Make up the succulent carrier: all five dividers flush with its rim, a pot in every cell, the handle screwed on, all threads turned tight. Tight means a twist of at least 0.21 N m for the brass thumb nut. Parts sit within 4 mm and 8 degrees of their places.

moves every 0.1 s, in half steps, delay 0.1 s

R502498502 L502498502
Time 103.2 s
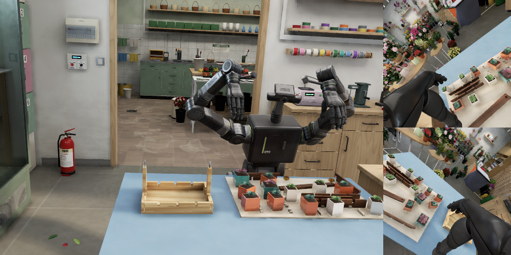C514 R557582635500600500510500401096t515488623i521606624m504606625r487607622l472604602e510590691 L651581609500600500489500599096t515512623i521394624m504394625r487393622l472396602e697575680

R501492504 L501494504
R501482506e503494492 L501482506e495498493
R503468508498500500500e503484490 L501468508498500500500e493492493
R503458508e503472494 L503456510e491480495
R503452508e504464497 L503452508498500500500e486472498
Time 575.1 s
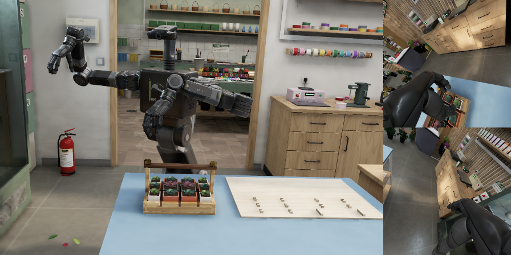C514 R337552705500600500453500412096t515488623i521606624m504606625r487607622l472604602e343565773 L466598603500600500563500577038t515480624i524427625m506427625r490460566l479461560e558570625

done
